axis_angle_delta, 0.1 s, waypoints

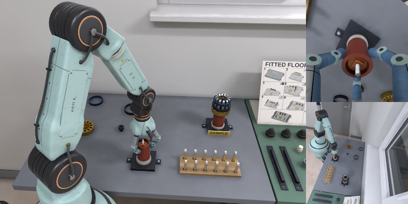R 261 -206 959, 0 0 -100, 0 100 0, 48, tips 0 -32 146, 28 16 146, -27 15 146. Base. Camera -472 -295 1755, 78 5 -62, 6 -100 -1

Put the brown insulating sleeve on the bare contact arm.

position: 0.0 0.0 -0.4; rotation: -0.85 0.53 -0.04 0.2; gripper: 3.3; thumb: 0.0 1.5 -0.5; index: -1.8 -1.2 -0.8; middle: 1.8 -1.1 -0.8
base: 0.0 0.0 0.0
